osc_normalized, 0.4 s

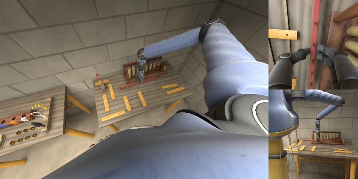R 692 -254 96, 1 0 -100, 100 8 1, 16, tips 0 -20 175, 15 19 177, -15 18 177. Base. Head -16 58. Camera 124 -26 923, 50 -14 -85, -28 -96 0

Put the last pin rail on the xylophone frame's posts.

[0.249, -0.249, 0.489, -0.001, -0.022, 0.056, 0.99, 0.000, 0.000, 0.000, 0.000, 0.000, 0.000, 0.000, 0.000, 0.000, 0.000, 0.000, 0.000, 0.000, 0.000]
